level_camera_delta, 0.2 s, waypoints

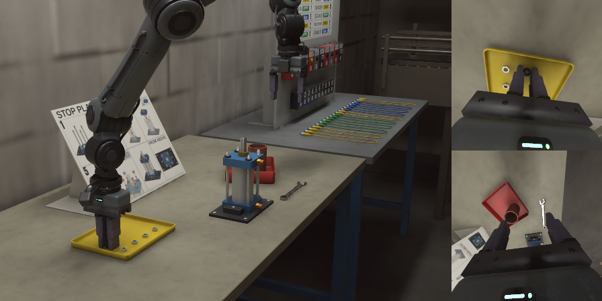R 187 310 1748, 0 100 0, 90 0 -44, 76. L -256 548 1219, 0 100 0, -89 0 45, 16. Base. Camera 564, 0 26 96, 100 -1 0

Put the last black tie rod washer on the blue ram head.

R500500500 L502476502500500500496 B500500500
